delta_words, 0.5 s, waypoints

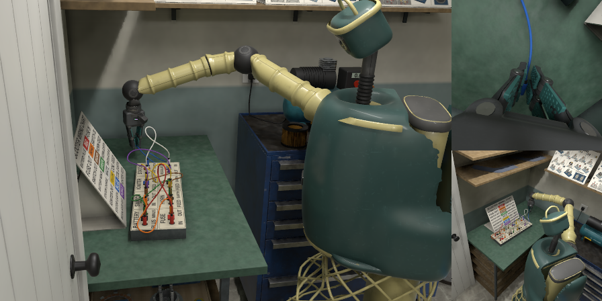R -361 744 1832, 0 100 -1, -88 0 -47, 11. Base. Camera 813, 1 38 92, 100 -4 0

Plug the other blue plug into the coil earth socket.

R right 56 up 76 near 24 tipaway 10 cw 28 tipleft 2 close 3 B500500500
